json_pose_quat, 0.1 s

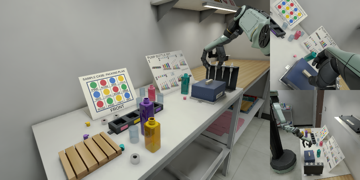R 694 -290 212, 10 -18 -98, 88 47 0, 38, tips 19 27 149, 31 84 150, 8 85 150, -13 48 79. Base. Camera 22 320 378, 92 -21 -33, -25 -97 -7
{"arm": {"position": [0.694, -0.290, 0.212], "rotation": [0.091, 0.514, 0.851, -0.053], "gripper": 0.038, "thumb": [0.019, 0.027, 0.149], "index": [0.031, 0.084, 0.150], "middle": [0.008, 0.085, 0.150], "ring": [-0.013, 0.048, 0.079]}, "base": [0.000, 0.000, 0.000]}

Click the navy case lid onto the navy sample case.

{"arm": {"position": [0.692, -0.290, 0.214], "rotation": [0.086, 0.514, 0.852, -0.053], "middle": [0.008, 0.084, 0.150]}}
